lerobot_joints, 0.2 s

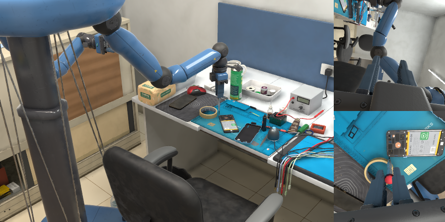R joints 49 30 75 0 -105 -162, 432 -615 882, 0 0 -100, -92 -40 0, 16. L joints -14 22 87 92 -96 19, 473 -113 1097, -35 -94 -1, -1 0 100, 35. Torso joints 686. Base. Camera -1325 -737 1774, 85 19 -49, 19 -98 -4
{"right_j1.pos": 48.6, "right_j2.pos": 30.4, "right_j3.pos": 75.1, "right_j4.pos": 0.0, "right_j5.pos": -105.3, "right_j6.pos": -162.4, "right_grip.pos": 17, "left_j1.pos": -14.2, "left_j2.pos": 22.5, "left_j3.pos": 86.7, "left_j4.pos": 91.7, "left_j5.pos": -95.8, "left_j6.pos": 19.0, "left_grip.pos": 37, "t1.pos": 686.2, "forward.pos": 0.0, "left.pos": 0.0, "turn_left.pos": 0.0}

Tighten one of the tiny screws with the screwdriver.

{"right_j1.pos": 48.6, "right_j2.pos": 30.5, "right_j3.pos": 75.0, "right_j4.pos": 0.0, "right_j5.pos": -105.2, "right_j6.pos": -162.4, "right_grip.pos": 0, "left_j1.pos": -14.2, "left_j2.pos": 22.5, "left_j3.pos": 86.7, "left_j4.pos": 91.7, "left_j5.pos": -95.8, "left_j6.pos": 19.0, "left_grip.pos": 37, "t1.pos": 686.2, "forward.pos": -0.1, "left.pos": 0.0, "turn_left.pos": 0.0}
